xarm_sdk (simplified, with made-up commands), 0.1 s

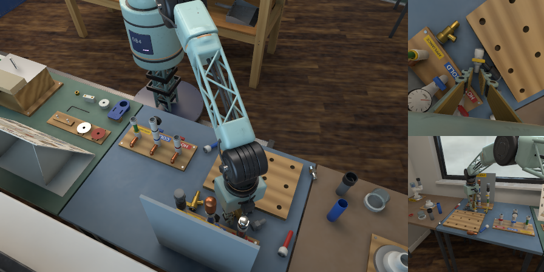R 784 761 26, -1 -2 -100, -75 66 -1, 20. Base. Camera 1169 853 977, -54 -27 -80, -42 91 -2
arm.set_servo_cartesian([783.9, 761.3, 26.1, -179.7, -1.0, -131.2])
arm.set_gripper_position(95)
base.move(0.0, 0.0, 0.0)

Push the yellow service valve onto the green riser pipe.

arm.set_servo_cartesian([783.9, 761.2, 26.2, -179.7, -1.0, -131.2])
arm.set_gripper_position(0)
